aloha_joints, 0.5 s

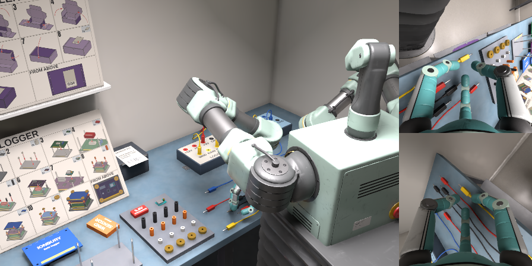R joints 101 36 -129 127 111 -123 32, 412 -331 54, 16 -64 -75, -18 73 -66, 26, tips 0 -21 146, 18 11 146, -18 10 147. L joints 101 4 -125 110 149 -107 67, 312 128 52, -31 59 -75, -34 66 66, 26, tips 0 21 146, 18 -11 146, -18 -11 147. Torso joints 367. Base. Camera -603 701 910, 78 -38 -49, -44 -90 0
[1.758, 0.067, -2.178, 1.924, 2.595, -1.876, 1.161, 0.19, 0.000, 0.021, 0.146, 0.018, -0.011, 0.146, -0.018, -0.011, 0.147, 1.770, 0.629, -2.259, 2.219, 1.942, -2.152, 0.559, 0.18, 0.000, -0.021, 0.146, 0.018, 0.011, 0.146, -0.018, 0.010, 0.147, 0.367, 0.000, 0.000, 0.000]

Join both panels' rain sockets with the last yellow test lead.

[1.716, 0.180, -2.222, 1.961, 2.548, -1.771, 1.229, 0.20, 0.000, 0.022, 0.146, 0.019, -0.011, 0.146, -0.019, -0.011, 0.147, 1.718, 0.720, -2.255, 2.174, 1.833, -2.147, 0.459, 0.18, 0.000, -0.020, 0.146, 0.019, 0.011, 0.146, -0.018, 0.010, 0.146, 0.367, 0.000, 0.000, 0.000]
